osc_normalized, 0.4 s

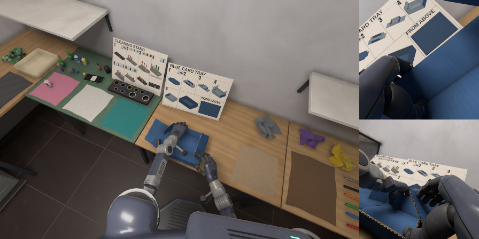R 390 34 86, 53 62 -58, 68 9 73, 57, tips 19 14 125, 21 88 126, 4 84 125, -13 85 122, -27 85 109. L 586 153 21, 50 -14 -85, -82 24 -52, 27, tips 10 -32 120, 21 -75 125, 4 -75 125, -12 -71 121, -27 -77 109. Base. Camera 96 121 1004, 50 7 -86, 21 -98 5

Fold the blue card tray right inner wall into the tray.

[0.000, 0.004, -0.002, 0.000, 0.000, 0.000, -0.61, -0.017, -0.032, -0.009, -0.004, -0.009, -0.003, 0.000, 0.000, 0.000, 0.000, 0.000, 0.000, -0.003, 0.013, 0.001, -0.001, 0.002, 0.000, 0.000, 0.000, 0.000, 0.17, 0.000, 0.000, 0.000, 0.000, 0.000, 0.000, 0.000, 0.000, 0.000, 0.000, 0.000, 0.000, 0.000, 0.000, 0.000, 0.000, 0.000, 0.000]
